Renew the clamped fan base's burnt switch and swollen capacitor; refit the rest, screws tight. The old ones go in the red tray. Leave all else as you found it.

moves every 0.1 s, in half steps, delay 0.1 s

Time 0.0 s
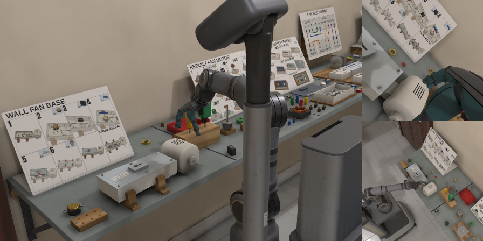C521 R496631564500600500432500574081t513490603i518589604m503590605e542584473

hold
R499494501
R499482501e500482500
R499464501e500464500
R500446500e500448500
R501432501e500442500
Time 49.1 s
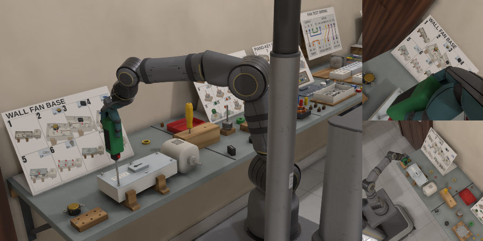C521 R442612520500600497432503573036t514514605i517562605m504563605e533563473

R499510501
hold
R501508501
hold
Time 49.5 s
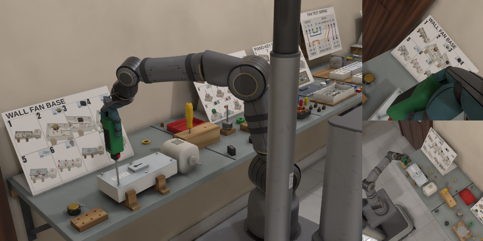C521 R442612520501600497432503573036t514514605i517562605m504563605e533563473

R501510501
Rt502534489
R499510501
hold
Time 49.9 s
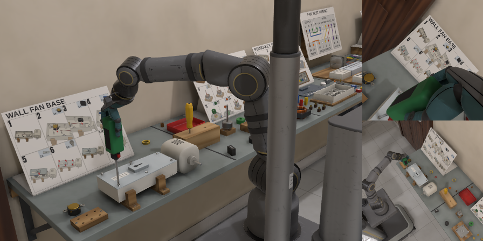C521 R442612520501600497432503573036t514514605i517562605m504563605e533563473

R499510501
hold
hold
hold
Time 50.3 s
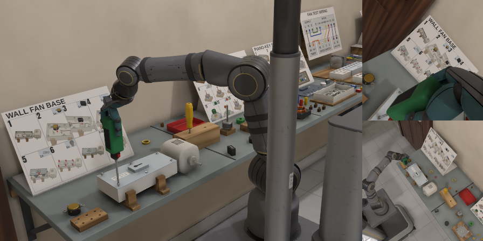C521 R442611520501600497432503573036t513514605i517562605m504563605e533563473

R501508501
hold
hold
hold
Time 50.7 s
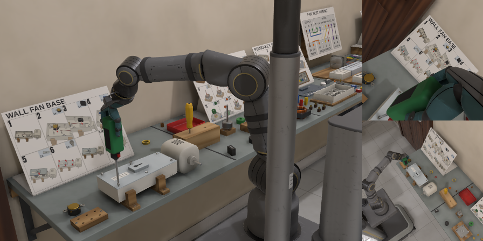C521 R442611520501600497432503573036t513514605i517562605m504563605e533563473

hold
hold
hold
R499496501
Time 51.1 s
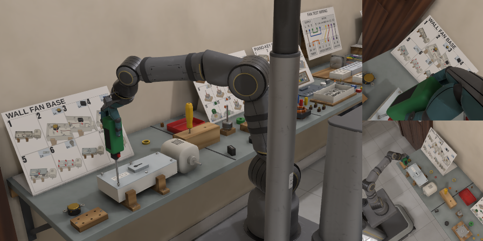C521 R442611520501600497432503573036t513514605i517562605m504563605e533563473

R499486501
R499480501
R504478504
R519482518
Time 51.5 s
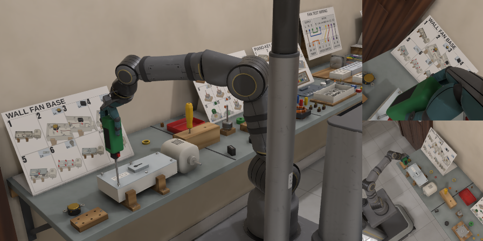C521 R442610520501600496432503573036t513514605i517563605m504563606e533564473

R538488539
R564494564
R583496584
R590498588499500499500
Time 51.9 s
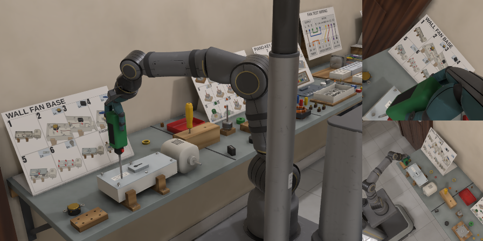C521 R447608526501600497432503573036t513514605i517563605m504563606e538562476

R585500584
R562510562
R541520541t503533489m499489497
R520520522
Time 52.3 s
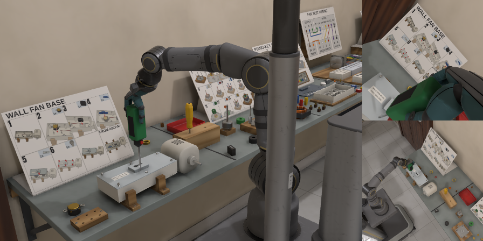C521 R460609538502600496432504573036t513514605i517563605m504563606e544562479

hold
hold
hold
hold
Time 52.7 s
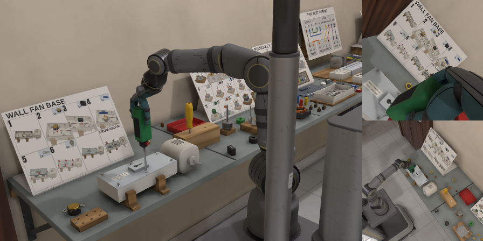C521 R461611540502600496432504573036t513514605i517563605m503563606e544562479

R500498503
R502498504
hold
hold
hold
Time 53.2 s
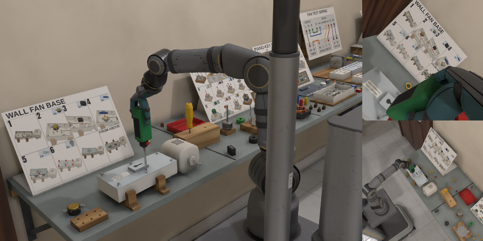C521 R461612540502600496432504573036t513514605i517563605m503563606e544562479

hold
R500500503
R500504503
R500510503
R501512501
R501514501
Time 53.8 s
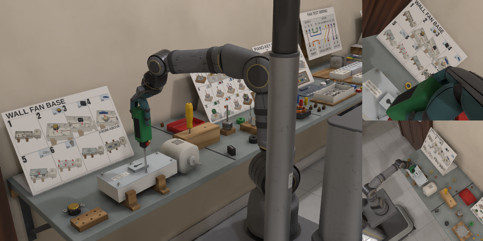C521 R461613540502600496432504573036t513514605i517563605m503563606e544562479

R503512500
R501514501
R500512500
R500510500
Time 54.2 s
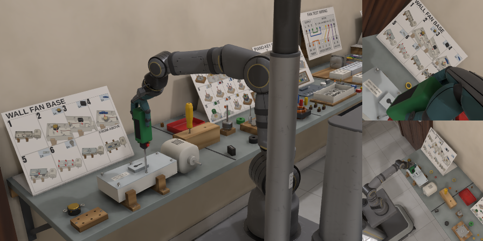C521 R461613540501600496432504573036t513514605i517563605m503563606e544562479

R500508500
hold
hold
hold
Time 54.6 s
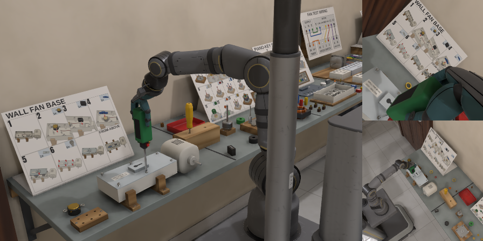C521 R461613540501600496432504573036t513514604i517563605m503563606e544562479

hold
hold
R499508501
hold
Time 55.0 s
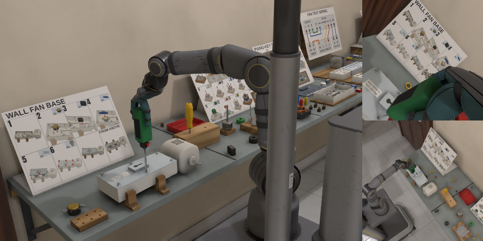C521 R461613540501600496432504573036t513514604i517563605m503563606e544562479

hold
hold
hold
hold
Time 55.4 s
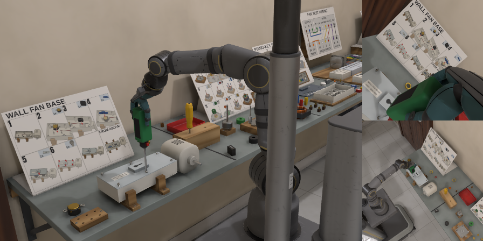C521 R461612540501600496432504573036t513514604i517563605m503563606e544562479

hold
R501510501
hold
R501510501
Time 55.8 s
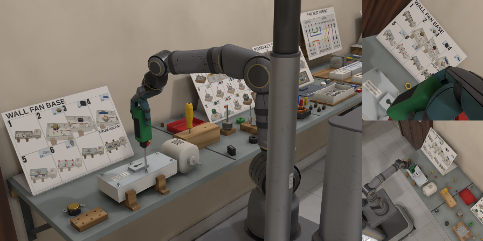C521 R461612540501600496432504573036t513514604i517563605m503563606e544562479

R500510500
hold
R500510500
hold
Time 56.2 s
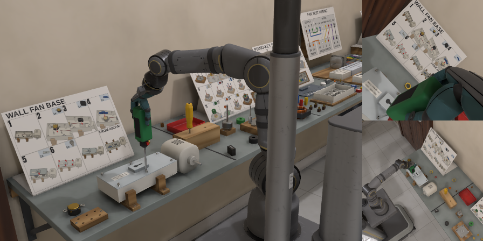C521 R461612540501600496432504573036t513514604i517563605m503563606e544562479

R499510501
R499510501
R499510501
hold
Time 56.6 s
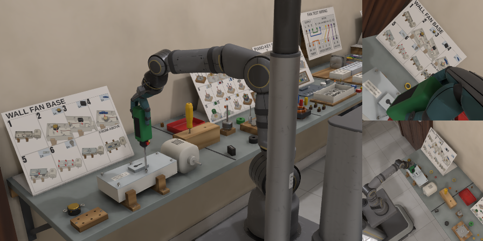C521 R461612540501600496432504573036t513514604i517563605m503563606e544562479

R501510501
hold
hold
hold
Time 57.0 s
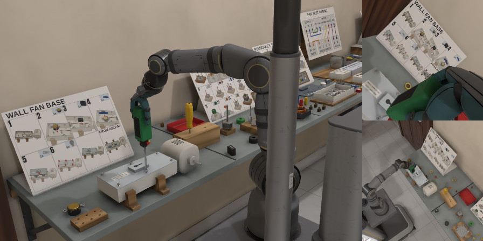C521 R461612540501600496432504573036t513514605i517563605m503563606e544562479

hold
R499508501
Rt502533489m501489497
hold
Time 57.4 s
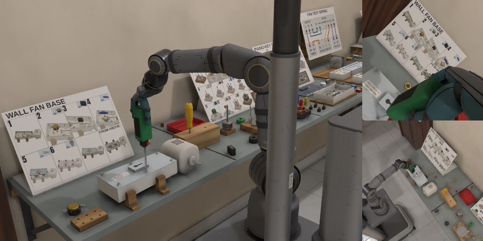C521 R461612540501600496432504573036t513514605i517563605m503563606e544562479

R500510500
hold
R500508500
hold
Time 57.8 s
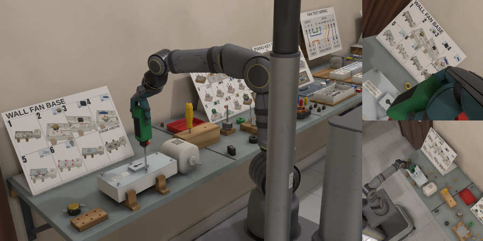C521 R461612540501600496432504573036t512514604i517563605m504563606e544562479

hold
R500496500
R501484501500500500500
R500478500
